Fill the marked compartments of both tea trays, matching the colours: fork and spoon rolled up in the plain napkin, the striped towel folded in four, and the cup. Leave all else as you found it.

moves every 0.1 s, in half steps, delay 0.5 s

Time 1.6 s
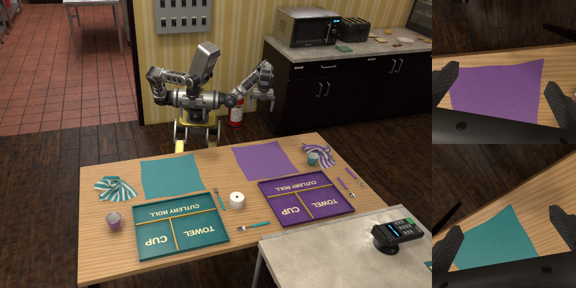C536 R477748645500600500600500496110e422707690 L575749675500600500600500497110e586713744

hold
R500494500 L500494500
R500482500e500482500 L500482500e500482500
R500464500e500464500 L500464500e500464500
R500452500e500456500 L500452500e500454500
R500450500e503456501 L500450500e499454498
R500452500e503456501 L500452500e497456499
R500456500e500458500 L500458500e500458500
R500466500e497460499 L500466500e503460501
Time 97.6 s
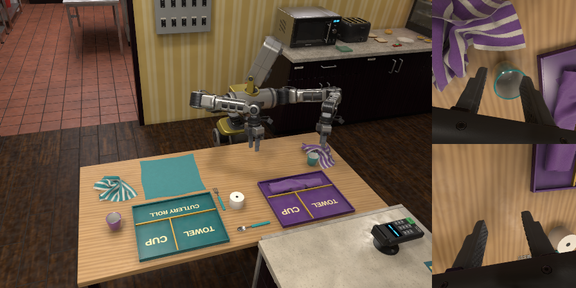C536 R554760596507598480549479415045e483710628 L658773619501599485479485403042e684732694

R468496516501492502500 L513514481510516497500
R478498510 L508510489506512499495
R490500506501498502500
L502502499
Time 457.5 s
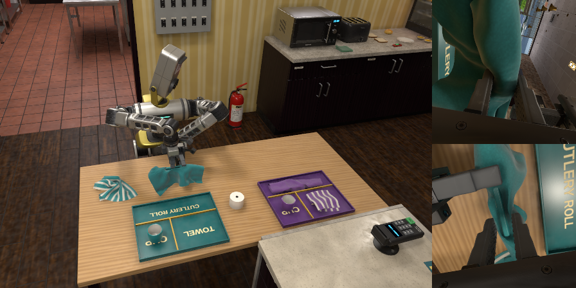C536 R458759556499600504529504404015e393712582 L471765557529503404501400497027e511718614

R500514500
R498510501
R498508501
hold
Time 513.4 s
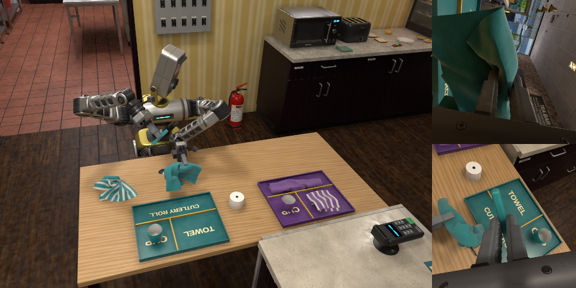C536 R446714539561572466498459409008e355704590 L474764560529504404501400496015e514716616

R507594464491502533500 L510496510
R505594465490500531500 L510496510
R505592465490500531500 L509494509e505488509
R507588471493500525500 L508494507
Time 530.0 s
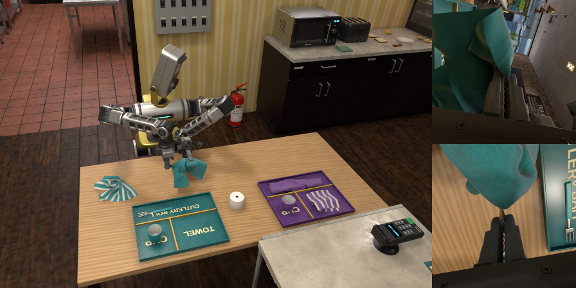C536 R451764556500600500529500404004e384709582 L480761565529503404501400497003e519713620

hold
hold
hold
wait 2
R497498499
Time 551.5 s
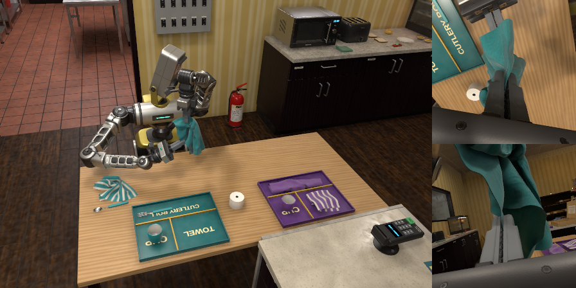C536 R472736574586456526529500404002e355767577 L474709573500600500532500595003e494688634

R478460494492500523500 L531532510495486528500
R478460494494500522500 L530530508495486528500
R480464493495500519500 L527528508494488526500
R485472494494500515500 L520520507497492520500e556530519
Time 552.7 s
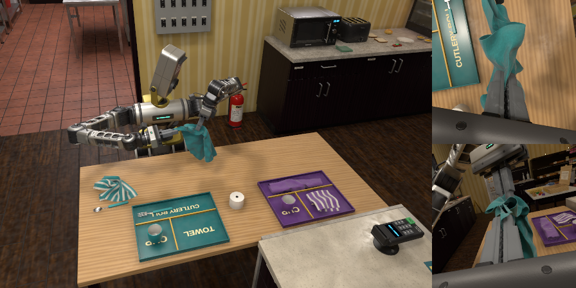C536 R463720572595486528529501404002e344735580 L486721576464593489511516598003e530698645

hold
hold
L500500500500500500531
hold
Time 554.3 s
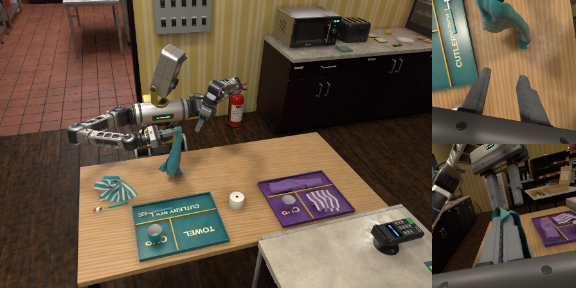C536 R463720572595486528529500404002e344736580 L486721577464593489511516598034e530698645

R496490497497500506500 L504506503500498512500
R494482497495500512500 L506512503500494521500
R490476499495500516500 L507516505500492528500e549544509
R487472498495500519500 L510518506500492532500e558560509
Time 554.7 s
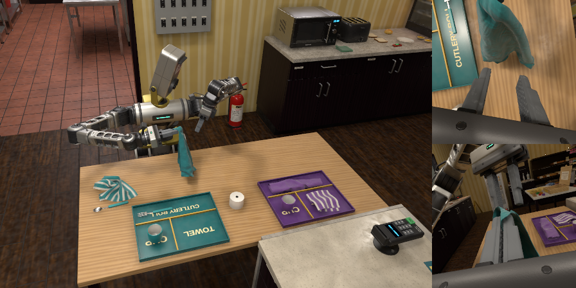C536 R463720572595486528529500404002e344736580 L486721577464593489511516598034e530698645

R486472496494500522500 L512518505499492535500e554562515
R486470496494500522500 L512518505499492535500e548556521
R486470496495500519500 L510518506499492535500e545558523
R486470496495500519500 L510516506499492535500e540562523
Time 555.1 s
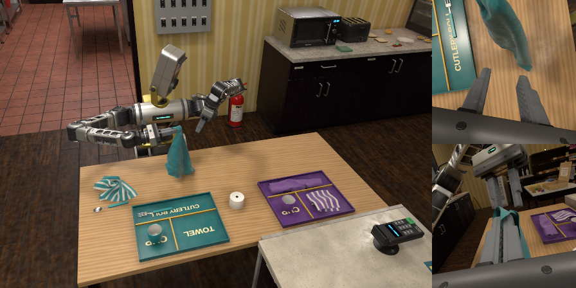C536 R462717571596495529529500404002e343729583 L487724577452587488505517598034e537704647

R486470496494500522500 L512518505499492535500e537566525
R486470496494500522500 L514516504499492535500e533564525
R486470496493500520500 L514516504499492535500e528562526
R485470494493500520500 L511516503499492535500e524558530
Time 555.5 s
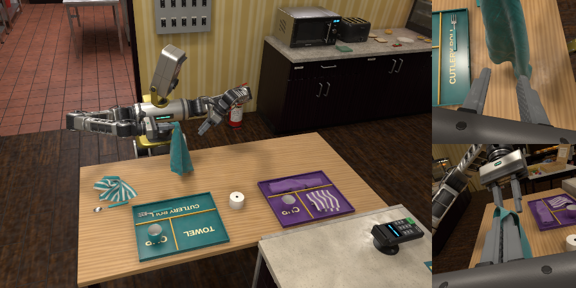C536 R459711570595509529529500404002e343717587 L489727578434573484496518598034e548716651

R485470497495500519500 L509516504499492535500e519558526
R486474496495500519500 L504518503499494535500e515560523
R486474496493500520500 L498522501500496537500e511554519
R486476496494500522500 L490522499500498537500e507548517
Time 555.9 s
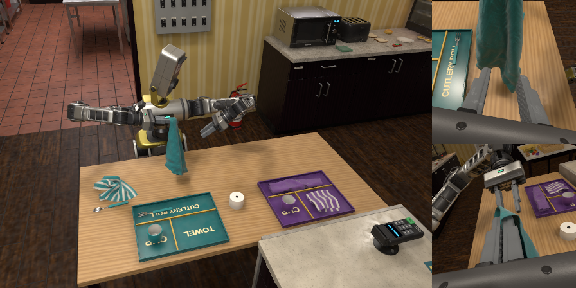C536 R456704569592527528529500404002e346708591 L492731579417551478484516597034e555730656

R486476496496500521500e519484510 L486522499499500535500e504558507
R488478495495500519500e531474510 L485522497499500535500e498574501
R488480495495498519500e536472514 L486522496500500532500e495584498
R490478499494498517500 L488522500500500532500e488588500
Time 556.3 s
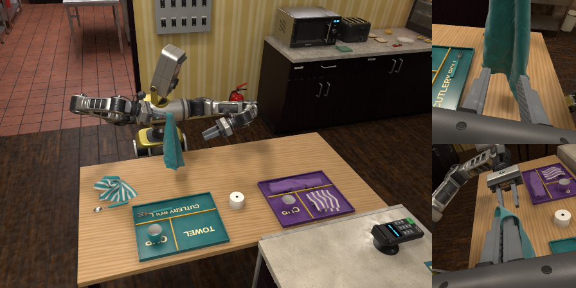C536 R453698568588540526529500404002e351701595 L493735580408530473476512596034e558743662

R488480495494500517500 L488520500500500532503e484584500
R489484497496500514500 L492516498500498525500e482570501
R495490498499500510500 L496512497501498518500
R497494499 L497506499499500510500
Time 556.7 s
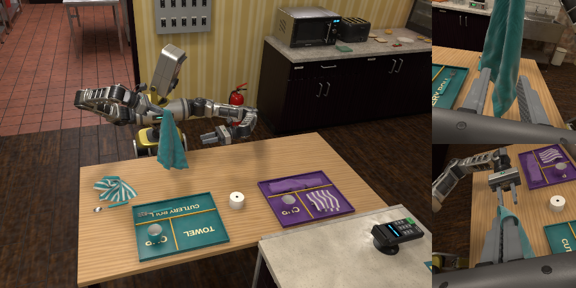C536 R450693567581554525529500404002e358695597 L490740579404505473473506596034e558758662

L497502499
hold
hold
hold
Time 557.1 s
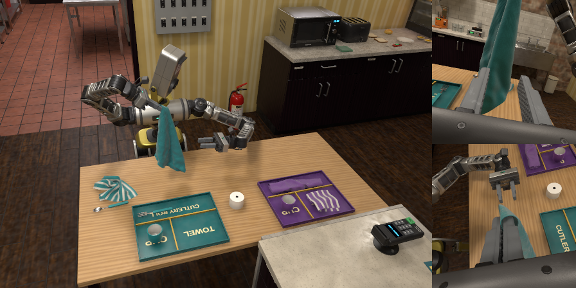C536 R447689567574564523529500404002e364692598 L488744579406484471471500596037e555772663

hold
hold
hold
hold
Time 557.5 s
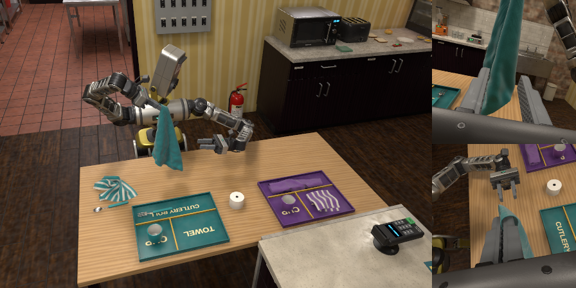C536 R447689567573564523529501404002e365692599 L488744579406482472471500596037e554773663

hold
hold
hold
hold
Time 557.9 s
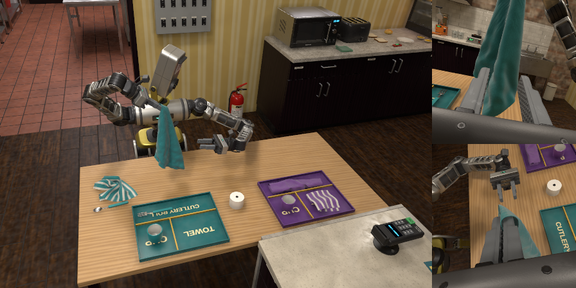C536 R447689567573564523529501404002e365692599 L488744579406482472471500596037e554773663

hold
hold
hold
hold
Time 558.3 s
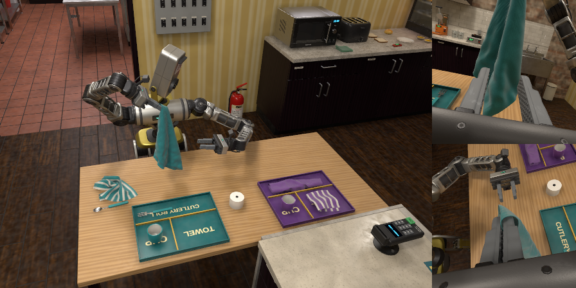C536 R447689567573564523529501404002e365692599 L488744579406482472471500596037e554773663

hold
hold
hold
hold
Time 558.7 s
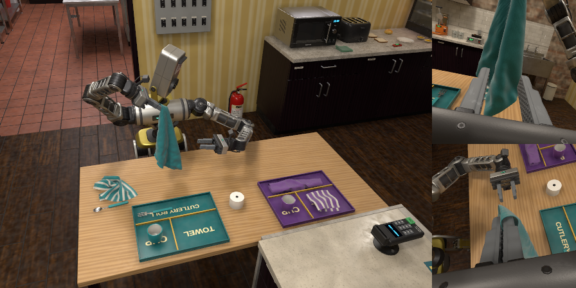C536 R447689567573564523529501404002e365692599 L488744579406482472471500596037e554773663

hold
hold
hold
hold
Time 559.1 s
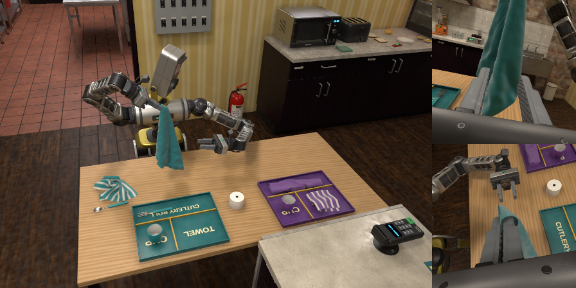C536 R447689567573564523529501404002e365692599 L488744579406482472471500596037e554773663

hold
hold
hold
hold
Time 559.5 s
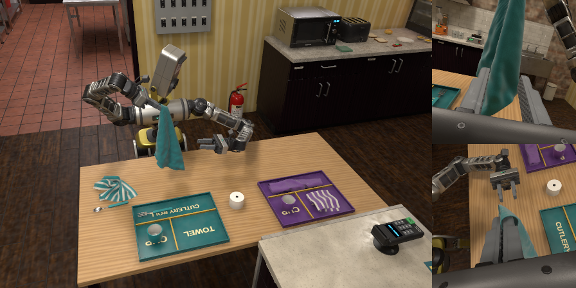C536 R447689567573564523529501404002e365692599 L488744579406482472471500596037e554773663

hold
hold
hold
hold
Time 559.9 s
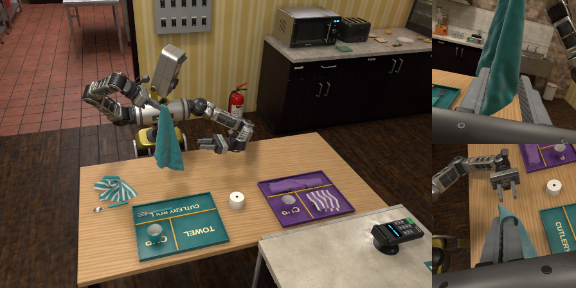C536 R447689567573564523529501404002e365692599 L488744579406482472471500596037e554773663

hold
hold
hold
hold
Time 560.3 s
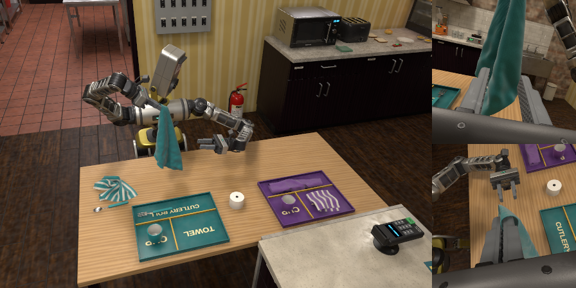C536 R447689567573564523529501404002e365692599 L488744579406482472471500596037e554773663

hold
hold
hold
hold
hold
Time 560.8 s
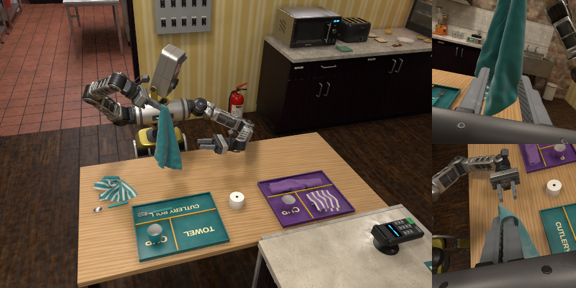C536 R447689567573564523529501404002e365692599 L488744579406482472471500596037e554773663

hold
hold
hold
hold
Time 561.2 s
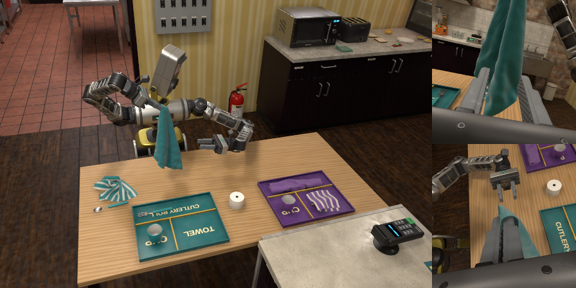C536 R447689567573564523529501404002e365692599 L488744579406482472471500596037e554773663

hold
hold
hold
hold
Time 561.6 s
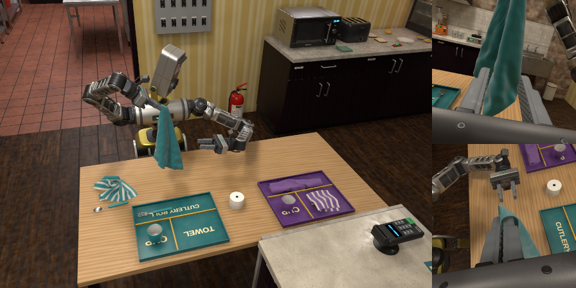C536 R447689567573564523529501404002e365692599 L488744579406482472471500596037e554773663

hold
hold
hold
hold
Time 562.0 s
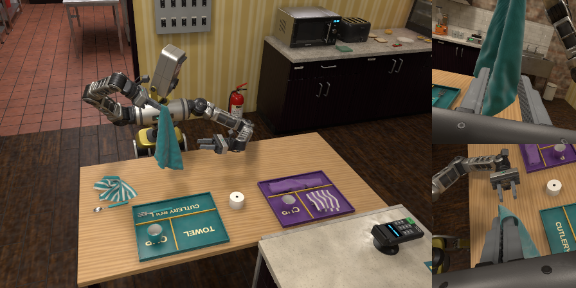C536 R447689567573564523529501404002e365692599 L488744579406482472471500596037e554773663

hold
hold
hold
R499500498498504501500
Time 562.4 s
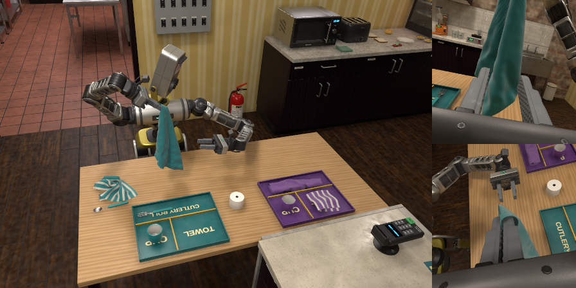C536 R447689567573564523529501404002e365692599 L488744579406482472471500596037e554773663

R500498496498510501500 L500502500500498500500e496512500
R501496493500518500500 L497502499502496499500e495516503
R501496490500526500500 L495502498502494499500
R500496488500530500500 L495502498500494500500
R499494489501530502500 L495504498500494500500e497508504
R500494488501530502500e486494517 L496504497500494500500e496514505
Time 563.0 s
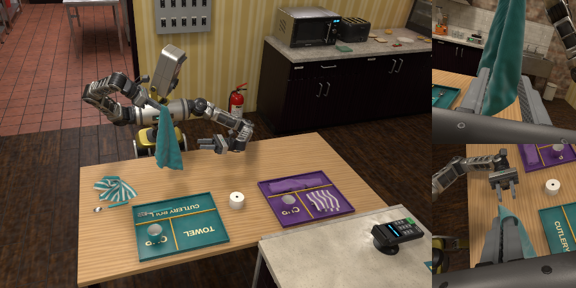C536 R447689566574565519524500403002e364691599 L488744579406482471470500596037e554774663

R500494488498532501500e485498511 L495502498500492500500e496512505
R500494488498532501500e488496511 L494502497500492500500e497510506
R499492489500530500500e492494511 L495502498502494499500e497508504
R498494488500530500500e494494510 L495502498502494499500e497508504
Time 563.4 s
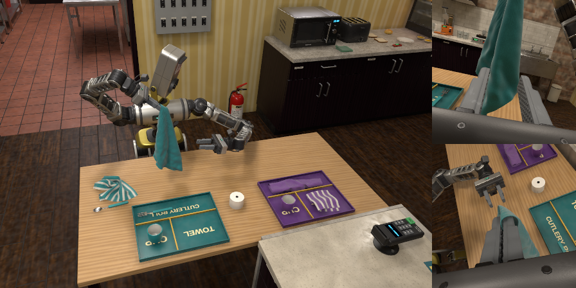C536 R447688564576565505506501400002e360689604 L487745579407483467467500594037e554775664

R498494488501532502500e497494511 L495502498499494498500e497508504
R499494489501532502500e501492511 L495504498499494498500e496508505
R499496489498530501500e501492511 L496504497500492500500e496510505
R499494489498530501500e504494511 L496504497500492500500e497510506
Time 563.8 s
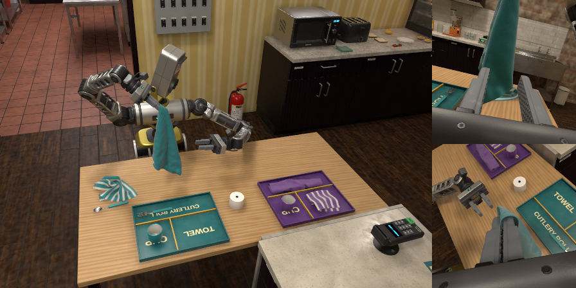C536 R447686561574566485480500402002e358688606 L486745578409484462461499592037e553778665

R497494490501530502500e509492509 L495502498500494500500e497508504
R498494488501532502500e511492508 L495502498502494499500e497506504
R498496488498532501500e513492507 L494502497502494499500e497508504
R499496489498530501500e515492506 L494502497500494500500e497508504
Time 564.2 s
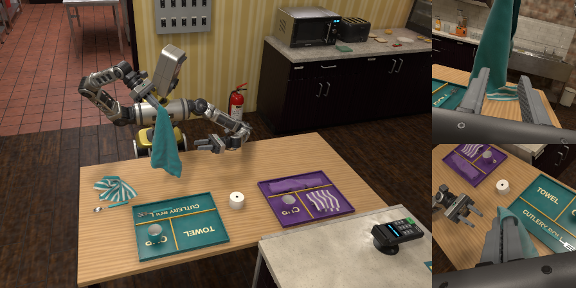C536 R447685559568566468457500410002e358687609 L484746578411484457456500590037e552780666

R499496489500530500500e518492504 L494504497500492500500e496508505
R500498488503532501500e522492502 L495504498500492500500
R500498488503532501500e524494502 L495502498500492500500
R500498488500530500500e526494501 L494502497500492500500
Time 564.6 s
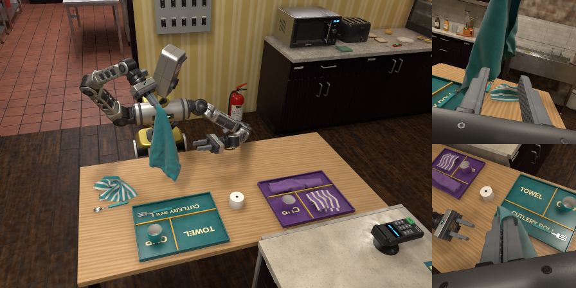C536 R446684556558567453437499422002e360685610 L483746577413485453452500588037e552781667

R498500488500530500500e527496499 L492504498502494499500
R498500488501532502500e530496499 L494504497502494499500
R499498489501532502500 L494502497500492500500
R500498491500530500500 L494502497499492498500
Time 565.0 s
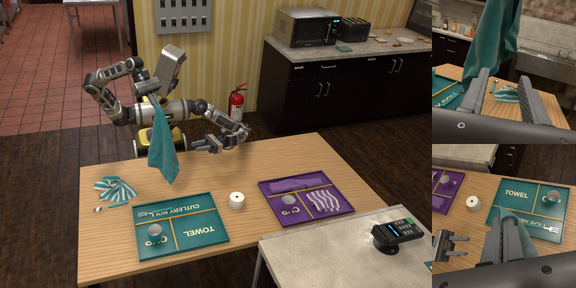C536 R446684554547568443423500436002e364684611 L482747577416485448448500585037e551782668

R499498489500530500500 L493504499500494500500
R499500489501532502500 L494502497500494500500
R500500491501532502500 L494504497500492500500
R498498492500530500500 L495502498500492500500
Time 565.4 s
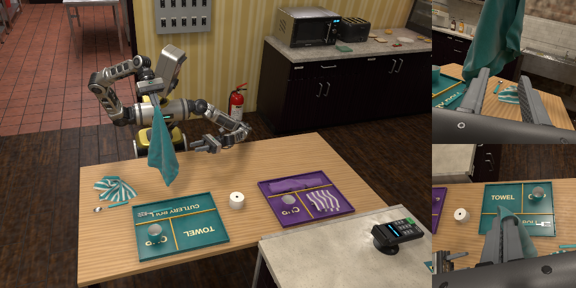C536 R446683551530568433409500459002e371682611 L480748576419485443442500582037e552781669

R497498490500530500500 L495502498502492499500
R500498491501530502500 L494502497502494499500
R501500493501528502500 L494504497500494500500
R499500494500520500500
